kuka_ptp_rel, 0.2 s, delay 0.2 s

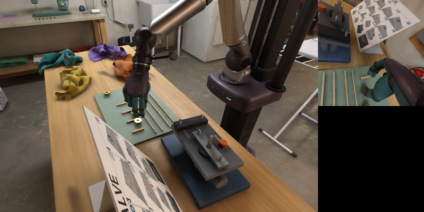R joints 6 27 8 90 36 44 -71, 594 91 85, -1 0 -100, 65 76 0, 35, tips 15 22 124, 24 72 126, 7 72 125, -10 41 66, -22 38 59. Torso joints 544. Base. Camera 793 585 492, -38 -71 -59, -89 46 1

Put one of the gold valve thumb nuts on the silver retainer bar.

PTP_REL {A1 -0.10, A2 0.34, A3 -0.16, A4 0.23, A5 -0.08, A6 -0.53, A7 0.45}
GRIP(35.1)
